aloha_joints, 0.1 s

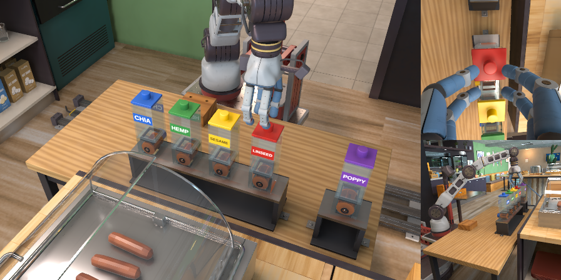R joints -38 39 37 0 99 31, 855 411 304, 7 5 -100, 99 11 7, 31, tips 19 -23 147, 18 23 147, -18 23 146, -18 -24 146. Torso joints 223. Base. Camera 1538 699 865, -65 -40 -65, -52 86 -1
[-0.655, 0.681, 0.654, -0.001, 1.723, 0.547, 0.24, 0.019, -0.023, 0.147, 0.018, 0.023, 0.147, -0.018, 0.023, 0.146, -0.018, -0.024, 0.146, 0.223, 0.000, 0.000, 0.000]

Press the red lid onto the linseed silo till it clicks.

[-0.664, 0.645, 0.680, -0.001, 1.721, 0.556, 0.28, 0.019, -0.024, 0.147, 0.018, 0.025, 0.147, -0.018, 0.025, 0.146, -0.018, -0.025, 0.146, 0.223, 0.000, 0.000, 0.000]
